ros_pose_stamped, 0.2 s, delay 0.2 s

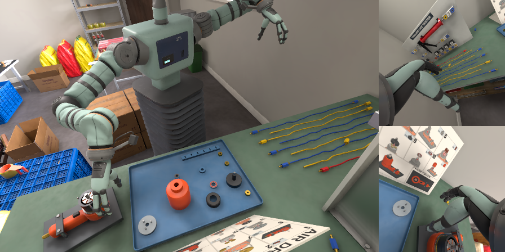R 479 -553 157, 3 -1 -100, 67 -74 3, 70, tips 12 -1 105, 20 81 106, 5 82 105. L 455 233 362, 0 0 -100, -100 0 0, 81, tips 13 10 103, 18 -89 104, 3 -90 105. Base. Camera 846 -544 609, -61 47 -64, 67 73 -10
right_pose: {position: {x: 0.4792, y: -0.5527, z: 0.1572}, orientation: {x: 0.933, y: 0.360, z: 0.012, w: 0.012}}
right_gripper: {position: 0.0699}
right_thumb: {thumb_x: 0.0124, thumb_y: -0.0009, thumb_z: 0.1049}
right_index: {index_x: 0.0201, index_y: 0.0812, index_z: 0.1056}
right_middle: {middle_x: 0.0050, middle_y: 0.0819, middle_z: 0.1052}
left_pose: {position: {x: 0.4550, y: 0.2332, z: 0.3624}, orientation: {x: -0.708, y: 0.707, z: 0.001, w: 0.000}}
left_gripper: {position: 0.0806}
left_thumb: {thumb_x: 0.0127, thumb_y: 0.0103, thumb_z: 0.1033}
left_index: {index_x: 0.0178, index_y: -0.0891, index_z: 0.1043}
left_middle: {middle_x: 0.0034, middle_y: -0.0895, middle_z: 0.1052}
base: {forward: 0.0000, left: 0.0000, turn_left: 0.000}

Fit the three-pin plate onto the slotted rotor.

right_pose: {position: {x: 0.5196, y: -0.5270, z: 0.1016}, orientation: {x: 0.874, y: 0.486, z: 0.006, w: 0.002}}
right_gripper: {position: 0.0712}
right_thumb: {thumb_x: 0.0125, thumb_y: -0.0026, thumb_z: 0.1049}
right_index: {index_x: 0.0201, index_y: 0.0810, index_z: 0.1055}
right_middle: {middle_x: 0.0050, middle_y: 0.0816, middle_z: 0.1052}
left_pose: {position: {x: 0.4552, y: 0.2335, z: 0.3622}, orientation: {x: -0.708, y: 0.707, z: 0.001, w: 0.001}}
base: {forward: 0.0001, left: 0.0000, turn_left: 0.000}
